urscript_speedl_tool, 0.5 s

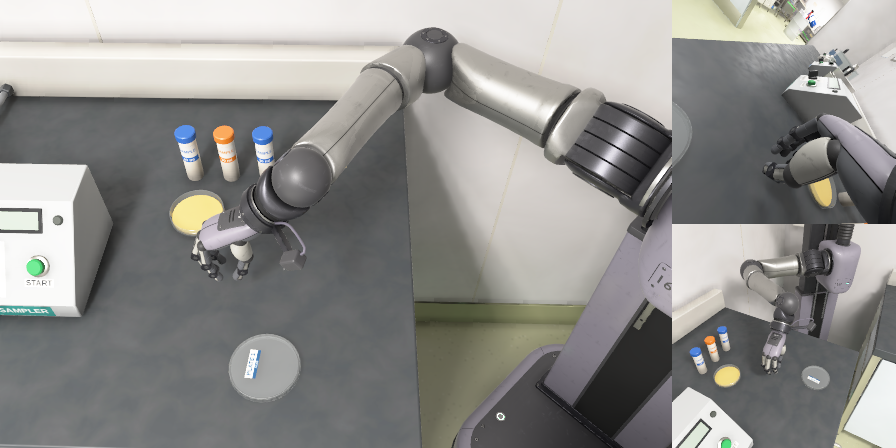R -157 696 489, -9 100 -5, -100 -9 3, 15, tips 13 23 105, 17 48 106, 4 55 105, -10 47 102. Camera 747, -1 77 64, 100 1 0

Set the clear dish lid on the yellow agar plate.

speedl(in_tool([0.000, 0.000, 0.000, 0.00, 0.00, 0.00]), a=5)
rq_move(243)
set_thumb([-0.001, 0.008, 0.000])
set_index([0.000, 0.000, 0.000])
set_middle([-0.002, -0.005, 0.000])
set_ring([0.000, 0.005, 0.000])
